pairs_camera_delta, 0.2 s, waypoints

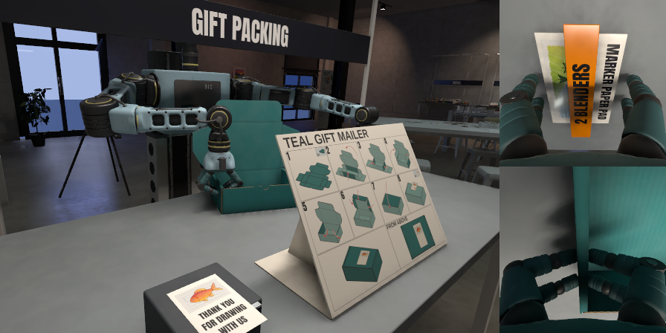R -87 85 877, -3 97 26, 95 -5 30, 6, tips 19 -11 108, 19 11 108, -19 12 108, -19 -11 108. L 435 18 1235, -4 96 26, -77 14 -62, 112, tips 19 66 131, 19 -66 131, -19 -66 131, -19 66 131. Base. Camera 349, 3 -97 -26

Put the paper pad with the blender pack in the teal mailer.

R: position x=-13 y=-9 z=+31 rotation rx=-0.5 ry=+15.3 rz=+4.2 grip=-3 thumb thumb_x=+0 thumb_y=+2 thumb_z=-1 index index_x=+0 index_y=-3 index_z=-2 middle middle_x=+0 middle_y=-3 middle_z=-2 ring ring_x=+0 ring_y=+2 ring_z=-2 | L: position x=-1 y=+10 z=+2 rotation rx=-0.2 ry=+0.0 rz=-0.2 index index_x=+0 index_y=+1 index_z=+0 middle middle_x=+0 middle_y=+0 middle_z=+0 ring ring_x=+0 ring_y=-1 ring_z=+0 | base forward=+0 left=+0 turn_left=+0.0
